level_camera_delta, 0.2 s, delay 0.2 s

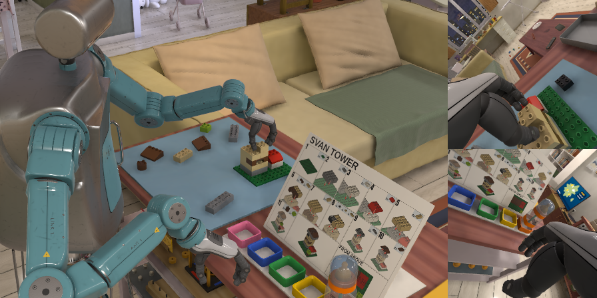R -3 904 998, 0 100 0, 100 0 8, 57, tips 15 10 124, 21 83 125, 4 83 125. L 126 940 1654, 0 100 0, -83 0 -56, 41, tips 14 -18 124, 21 -74 125, 4 -75 125. Base. Camera 1852, 0 50 87, 100 -1 0

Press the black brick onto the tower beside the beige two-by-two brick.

R500500500500500500501t500499500i500500500m500500500 L514480494500500500519t501509500i500490500m500490500 B500500500
